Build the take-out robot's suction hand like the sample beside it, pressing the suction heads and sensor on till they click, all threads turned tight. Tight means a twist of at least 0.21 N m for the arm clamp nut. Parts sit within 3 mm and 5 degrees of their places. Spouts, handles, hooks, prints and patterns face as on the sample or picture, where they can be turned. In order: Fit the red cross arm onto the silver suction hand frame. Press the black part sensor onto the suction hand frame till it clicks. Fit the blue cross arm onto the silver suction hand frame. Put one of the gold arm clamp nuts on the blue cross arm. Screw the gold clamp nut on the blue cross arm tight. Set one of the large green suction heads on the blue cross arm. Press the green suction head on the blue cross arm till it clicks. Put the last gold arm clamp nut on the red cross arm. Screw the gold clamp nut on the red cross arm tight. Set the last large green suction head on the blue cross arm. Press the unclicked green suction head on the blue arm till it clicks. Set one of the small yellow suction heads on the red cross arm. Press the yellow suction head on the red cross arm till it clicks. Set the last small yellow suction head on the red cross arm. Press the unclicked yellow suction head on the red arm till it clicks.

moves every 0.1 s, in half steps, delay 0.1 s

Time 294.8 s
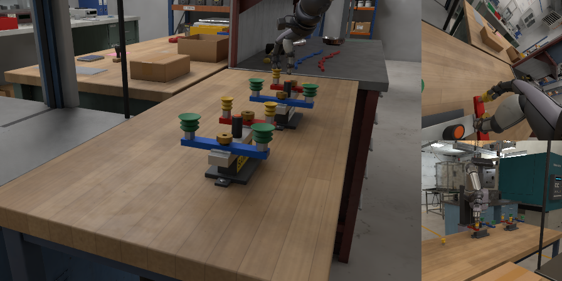C521 R550544509499600502468498595052t513507605i520573605m505571605r492534555e598448453

Rm500501501
Ri500499500
R500524498493500497500
hold
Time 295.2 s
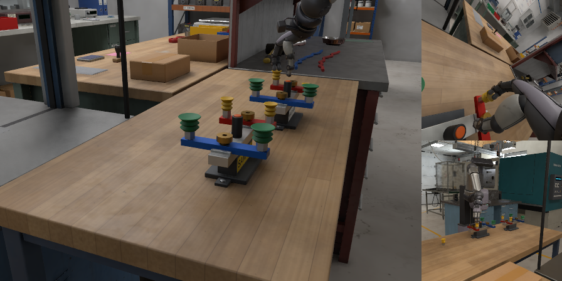C521 R549544509499600503468497595052t513507605i520572605m505571604r492534555e597448452

Ri500498500m500502502
R500520500t500504500i500494500m500497502
R500508500t500505500m500496501
R500494498m500496501
R500486498t499500500i500498501m500498501
R500480500t500507499i500496500m500497500
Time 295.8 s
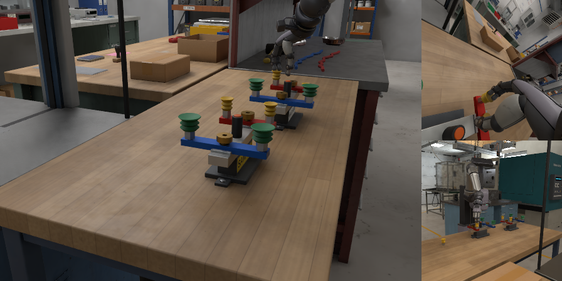C521 R549544509500600501468499595045t513511605i520568605m505569605r492534555e600448453

R496480513t501517497i499492499m500492498r500500498
R490484526t502527494i499486498m500487497
R488494535t500498500i500499500m500500501r500500501
R486506537t499489502
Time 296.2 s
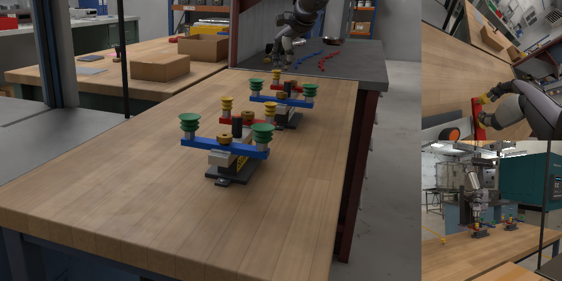C521 R548541512500600500468500595016t514530601i519558604m505559603r492534554e604449458

R491520528i501507501
R494534515e463514506
R497534505e459510499
R498530498e464508494
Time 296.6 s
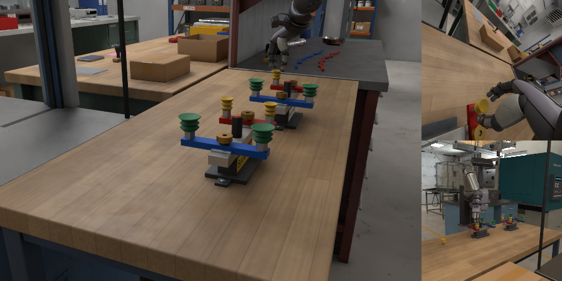C521 R547545516500600499468501595038t512514604i520565605m505565606r492534556e600452460

R500518498
hold
hold
hold
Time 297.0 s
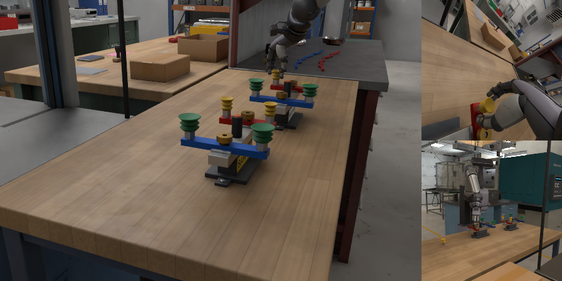C521 R547548516500600500468500595038t512514604i520565605m505565606r492534556e597452460

hold
Rt500509500i500492500m500491500
Rt500512500i500488500m500487500
R500498498t500512500i500488500m500487499
Rt500503500i500496500m500498499
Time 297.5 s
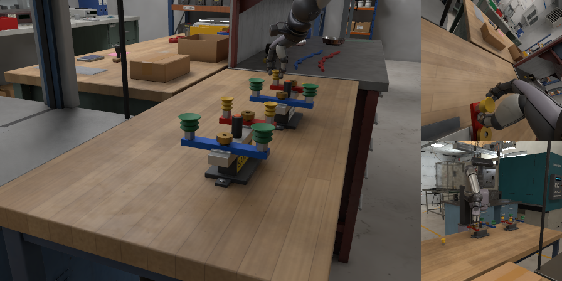C521 R547548516500600500468500595020t512523605i520556606m505556606r492534556e597452460

Rt501504498i499499499m500498498r500500499
Rt501509497i499497499m500496498r500500497
Rt501512496i499495498m500494498
hold
Rt501511497i499494498m500493498r500500498
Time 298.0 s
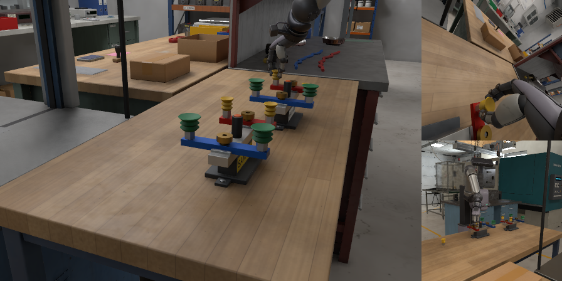C521 R547548516500600500468500595019t512524604i520555605m506555605r492534552e597452460

Rr500500498
Rr500500498
Rr500500498
hold
Ri499495499r500500498
R500498498500496500500
R500498498500488500500
R500496498500486500500r500501498
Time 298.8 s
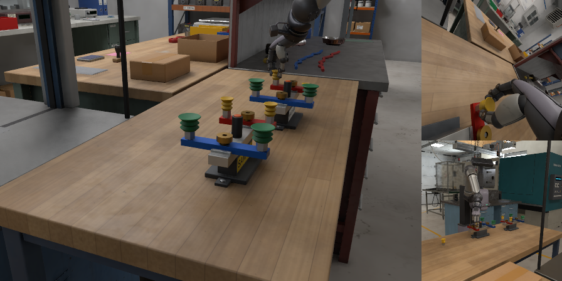C521 R547548516500600500464500593019t513523604i520555605m506555605r492534549e598452460

R500494498500488500500
hold
R499492496
Rm499495498r500501499
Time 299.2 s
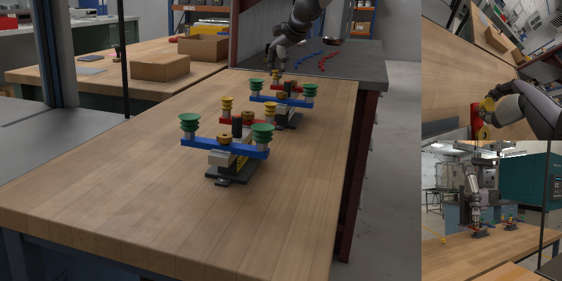C521 R547548516500600499461501592019t513523604i520555605m506555605r492535547e599452461

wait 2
R499496496t499509498i500496499m500496499
R500498498t500503500i500499500m500499500
Rt500499500i500501500m500501500
Rt501498500i500502500m500502500
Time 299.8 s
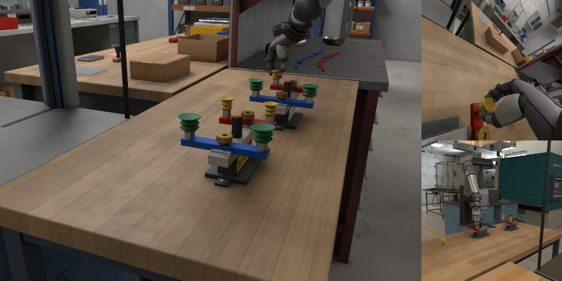C521 R547548516500600500461500592021t513522605i520556605m505556606r492536547e599452461

Rt500497500i500504500m500503500
Rt500496500i500505500m500504500
Rt500496500m501505500r500499504
Rt500497500r500499505
Rr500499506
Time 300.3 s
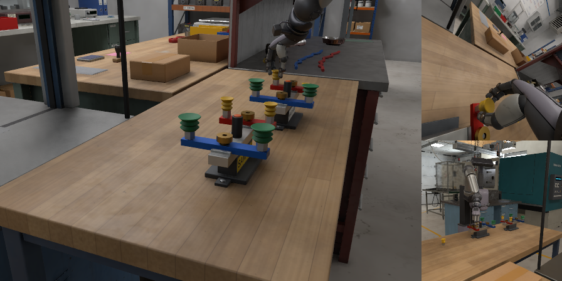C521 R547548516500600500461500592031t513518604i520561605m505561606r492535549e599452461

Ri500501500r500499505
R502496498t500496500i500503500m500503499r500499504
R504482499500502500500t500493500i500507500m500507499
R509466507500506500500
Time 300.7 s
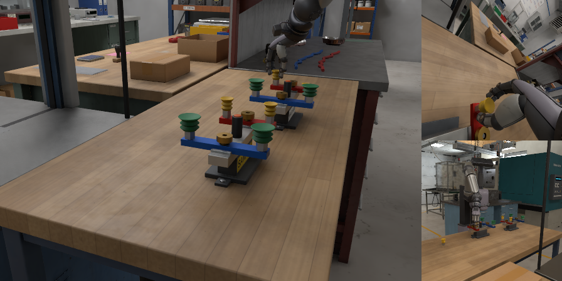C521 R547548516500600500461501592034t513516604i520563605m505563605r492534554e600452461

R527458528500514502500
R549462550500522500500
R567476574500530500500e529504515
R578490586500534500500e511508516
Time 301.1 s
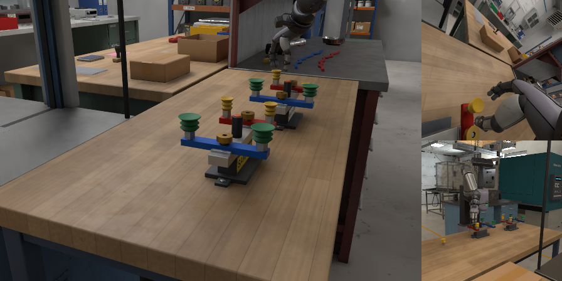C521 R552542522500600500468500595045t513510604i520568605m506569605r492534555e607452464

R583502593502536500500e504514524
R585510593502536500500e508522533
R587518595502536500500e511530541
R587522595500536500500e512538547
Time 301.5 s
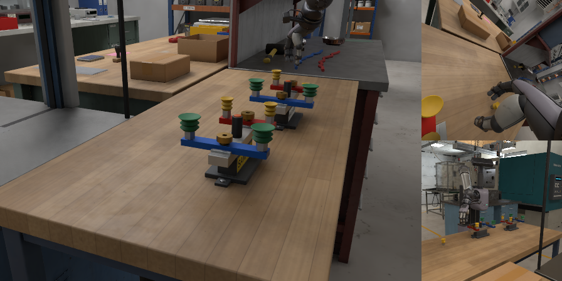C521 R564542536500600500487500599045t513510604i520568605m506569605r492534555e609455468

R585528593500536500500
R580532590502536500500
R572538577502532500500
R559540563502526500500
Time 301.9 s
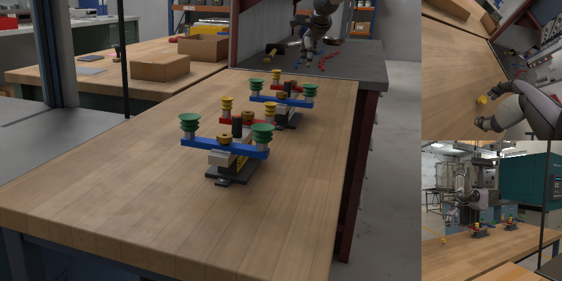C521 R578547552500600499507501600045t513510604i520568605m506569605r492534555e610462476

R540540544
R525536526
R512526512500504500500
hold
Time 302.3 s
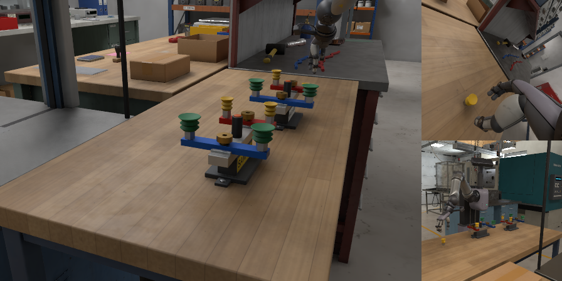C521 R584554559500600500516500599045t513510604i520568605m506569605r492534555e610467481

hold
hold
hold
R491506506
R482516515502500498500
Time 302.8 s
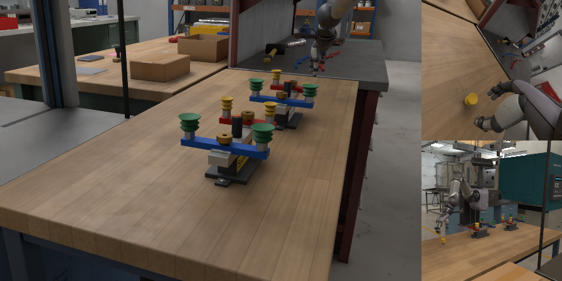C521 R584555559499600500516500599045t513510604i520568605m506569605r492534555e610468481

R475532522
R476546524
R483550517
R491550510e476538516
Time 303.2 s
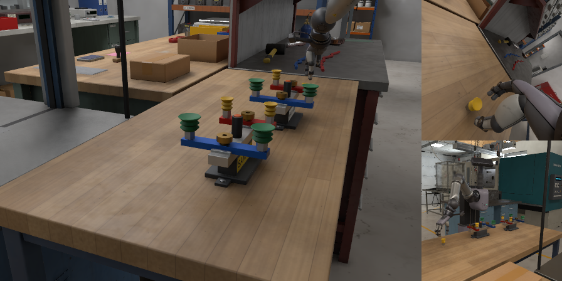C521 R581560563501600500516500599045t513510604i520568605m506569605r492534555e607475485

R496540503
R500532498
R500520498
hold
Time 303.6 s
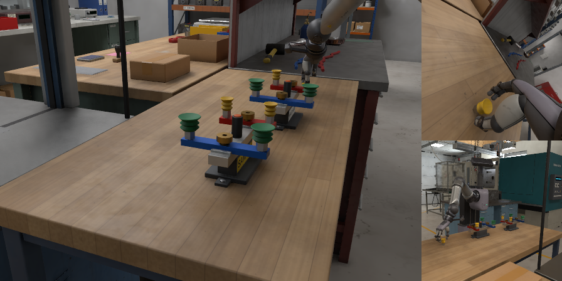C521 R580567564501600500516500599045t513510604i520568605m506569605r492534555e604478486

hold
hold
hold
R499496496t500510500i500492500m500492500
Rt500513500i500488500m500489500
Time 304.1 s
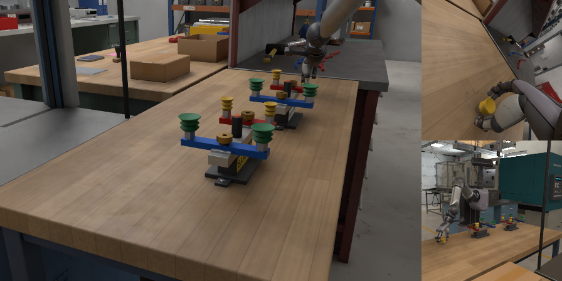C521 R580568564500600500516500599043t513512604i520567605m506567605r492534555e604479486

Rt500513500i500488500m500488500
Rt500511500i500488500m500489500
Rt500501500i500498500m500499500
Rt501510497i499495499m500496499r500500499
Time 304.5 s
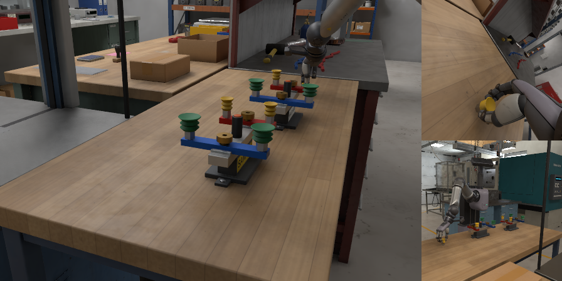C521 R580568564500600500516500599021t513522605i520555606m506557605r492534555e604478486

Rt502521492i498492497m499493496r500500498
Rt503527489i498488496m499488495
Rt502524490i498487495r500500497
Rt503524490i498484495m500486495
